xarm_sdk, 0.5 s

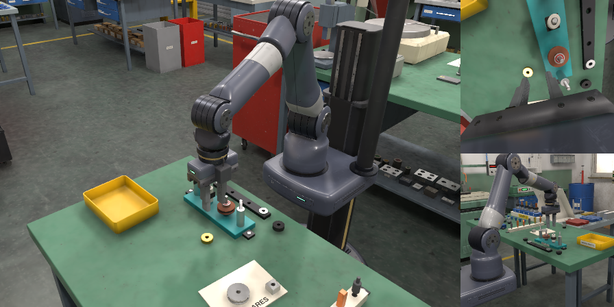R 533 93 915, 0 0 -100, -100 0 0, 34. Base. Camera 999 660 1475, -58 -64 -51, -74 67 1
arm.set_servo_cartesian([532.6, 93.1, 915.1, -179.9, 0.2, -90.2])
arm.set_gripper_position(265)
base.move(0.0, 0.0, 0.0)

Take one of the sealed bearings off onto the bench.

arm.set_servo_cartesian([479.1, 76.1, 913.6, -180.1, 0.1, -90.2])
base.move(-0.1, 0.0, 0.0)
